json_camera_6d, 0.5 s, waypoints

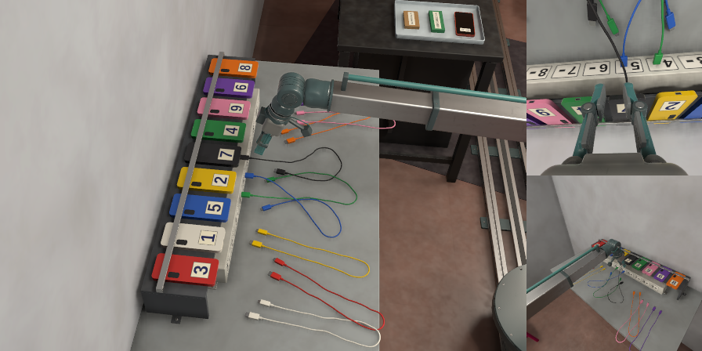R -7 -86 1796, -34 58 74, -16 74 -65, 25. Base. Camera 1434, 0 -66 -75
{"arm": {"position": [-0.007, -0.086, 1.796], "rotation": [0.925, 0.346, 0.157, -0.165, 0.738, -0.654], "gripper": 0.025}, "base": [0.000, 0.000, 0.000]}

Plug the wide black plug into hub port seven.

{"arm": {"position": [0.066, -0.106, 1.847], "rotation": [0.888, 0.457, 0.048, -0.330, 0.707, -0.626], "gripper": 0.025}, "base": [0.000, 0.000, 0.000]}
